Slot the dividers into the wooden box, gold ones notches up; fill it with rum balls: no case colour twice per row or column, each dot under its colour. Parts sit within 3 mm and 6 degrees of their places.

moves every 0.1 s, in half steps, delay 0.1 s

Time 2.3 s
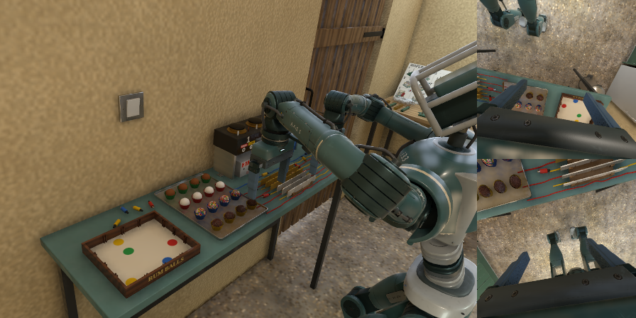C528 R583635499500600500567500574110e630599555 L531623436500600500433500425110e564575369

hold
R507500508e508494507
R518500520e524482519
R534500541e549464535
R550500557e568470549
R564500575e582488558
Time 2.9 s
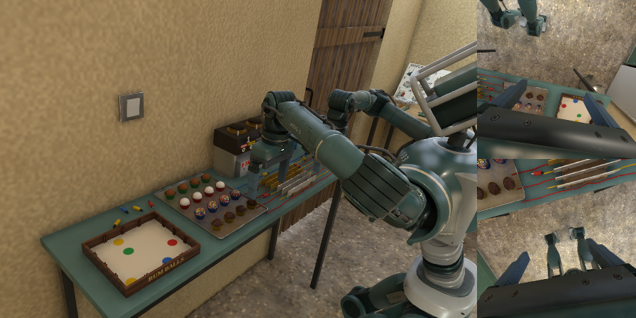C528 R588635505500600500567500574110e636596559 L531623436500600500433500425110e564575369

R575500587
R581500594
R582500596
R582500596
R582500596
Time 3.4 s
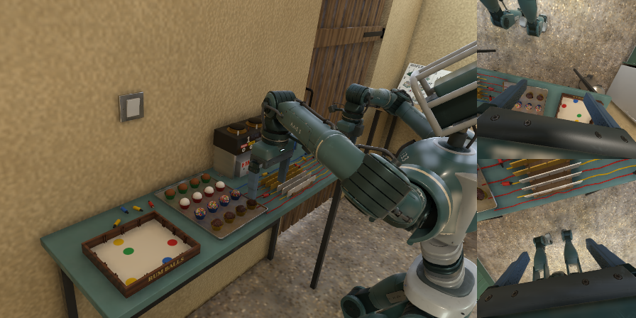C528 R608635529499600499567501574110e662597575 L531623436500600500433500425110e564575369

R582500596e620520519
R581500597501500497500e618518508
R580504595
R579512594
R570526582
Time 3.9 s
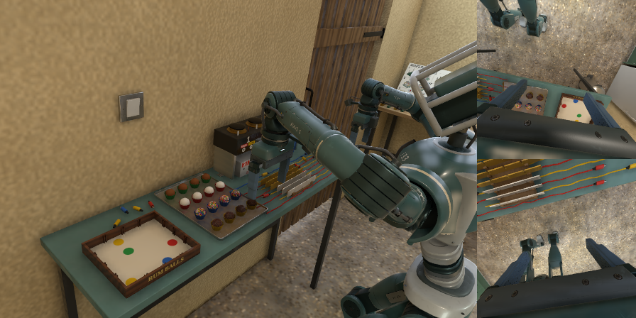C528 R630636555500600499567501574110e695604579 L531623436500600500433500425110e564575369

R557544567
R537548543
R519544522
R506528506502500499500
R501512502
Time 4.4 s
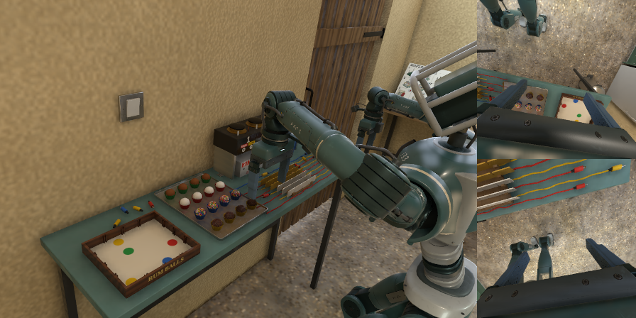C528 R641647568500600499567501574110e713611576 L531623436500600500433500425110e564575369

hold
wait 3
L499498498502496499500
L501498497506494499500
L500498496510490497500
L500496496511488496500
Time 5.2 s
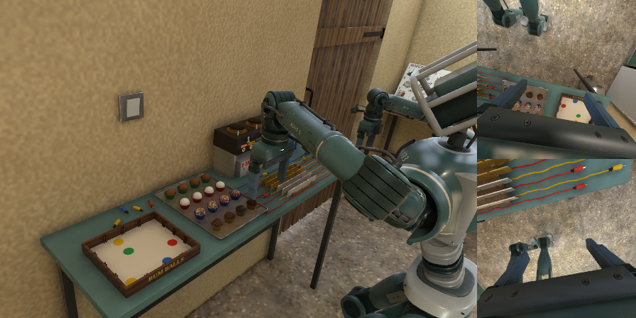C528 R641647568500600500567500574110e713611576 L531623436501600502435502424110e564576368

L500496496513486495500e496538480
L501496497517484493500
L500496500520482491500
L502494504520482491500e489556481
L504494507521482488500
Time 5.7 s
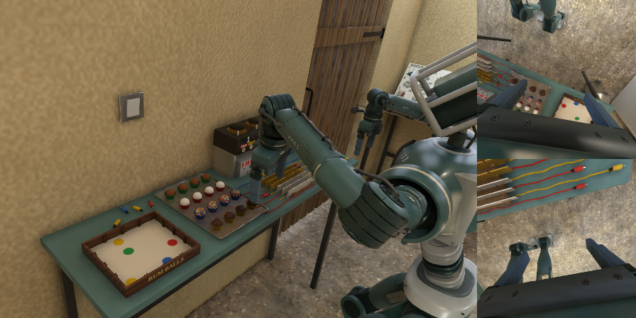C528 R641647568500600500567500574110e713611576 L531621435505598517447517417110e564586362

L504496511524482485500e482566492
L505494518525484484500e477572499
L507490526524488482500e469574510
L511488533522490481500e465572519
L514488542522494481500e464572529
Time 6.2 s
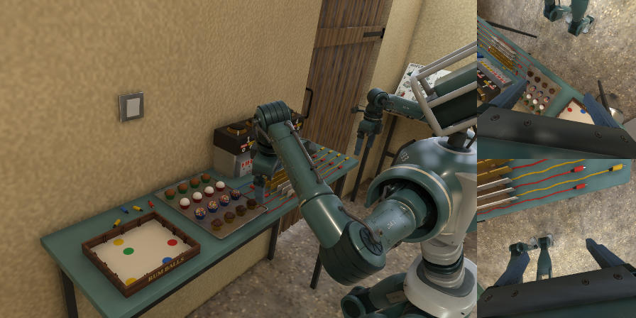C528 R641647568500600500567500574110e713611576 L532619439514591539464541417110e558605360

L514498554521506484500
L515510569518520488500e448566563
L520518582516530491500e444560581
L528518592513536495500e447552591
L536516599512542500500e452540599
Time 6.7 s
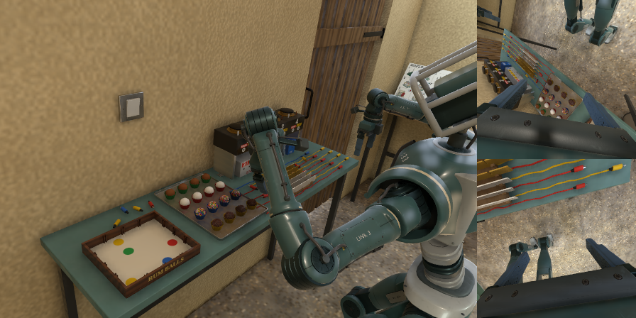C528 R641647568500600500567500574110e713612576 L537620456531580552463560429110e546623374

L544522606510548506500e457528608
L554528612508552511500e463518616
L563530611509556516500e472510616
L574526605508556518500e480500618
L582524599507556521500e488490616
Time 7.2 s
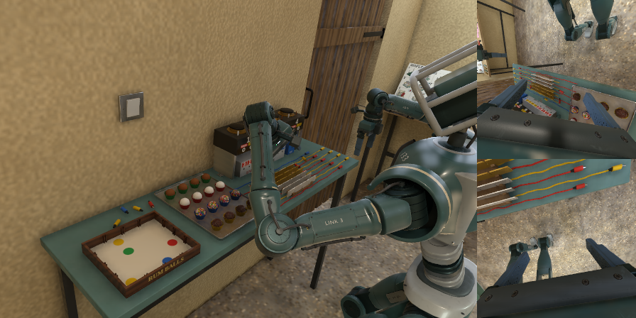C528 R641647568500600500567500574110e713611576 L550627484547579540432561459110e535630404

L588522589506556524500e497480616
L590520581505556527500e505476609
L590522572504554528500e513468607
L587524562502550529500e520466599
L582522551502548529500e526460593
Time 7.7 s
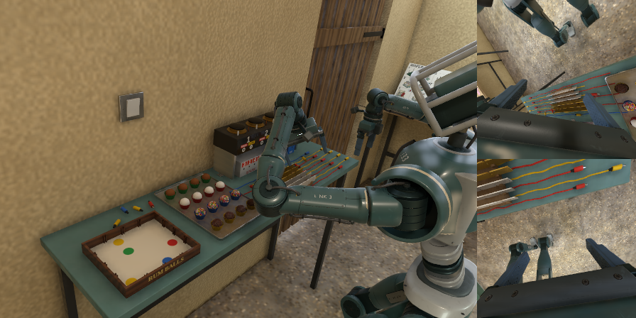C528 R641647568500600500567500574110e713611576 L574633508543588519410543504110e534624436

Re502494499 L577522540502546529500e529460582
L568524533500542530500e532460576
L561522528499538528500e534464566
Re500500500 L554524523500534525500e536466558
L545522519499532523500e532470546
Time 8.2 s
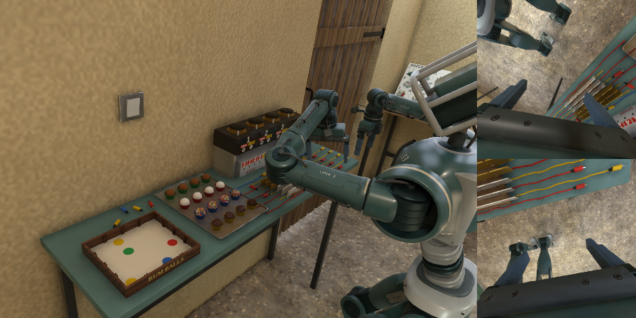C528 R641647568500600500567500574110e714610575 L593639519522597504411518542110e543614458

L536520512500528521500e531476540
L530514509501522518500e526478531
L523514508500518516500e523482526
L517512507500514512500e517486518
L511508503499508507500
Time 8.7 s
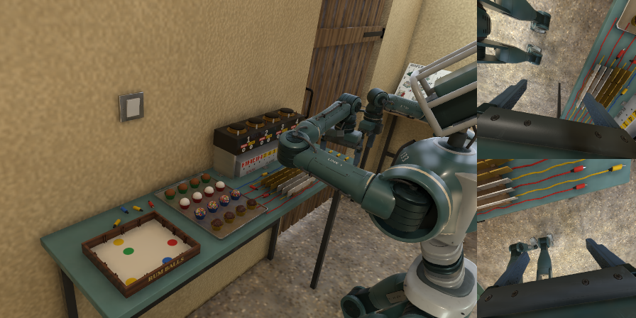C528 R641647568500600500567500574110e714610575 L603644522504600500422503563110e551607468

L505502502500504504500
hold
L500500500
hold
hold
B502500500
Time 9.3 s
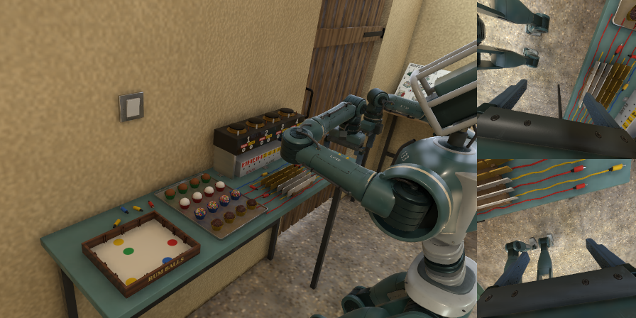C528 R641647568500600500567500574110e714610575 L604645523500600500425500566110e553605470

B511501500
B527503500
B542506500
B551507501
B554507501
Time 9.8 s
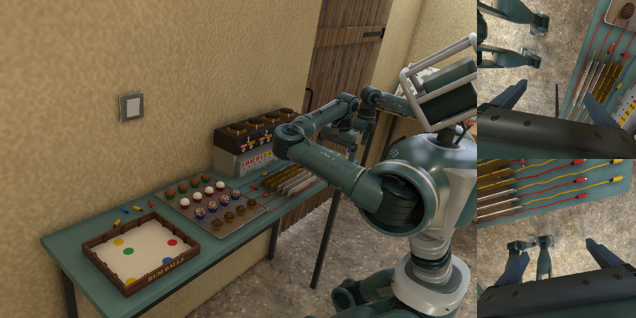C528 R633647574500600500567500574110e705610581 L596645528500600500425500566110e544605476

B550506500
B540505500
B524503500
B509501500
hold
